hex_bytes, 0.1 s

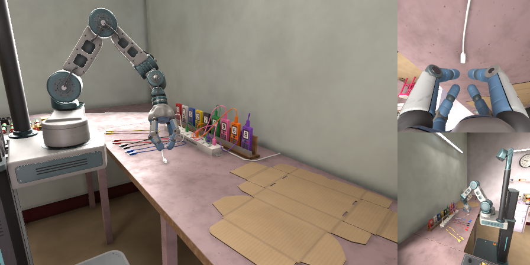R -126 344 938, 15 88 -44, 87 -33 -37, 31, tips 0 -25 157, 25 0 157, 0 25 157, -25 0 157. Base. Camera 416, 0 30 95, 100 -1 0

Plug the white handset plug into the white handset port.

8087E581B7BB7A4817CE1800800800800800800800800800800800800800800800
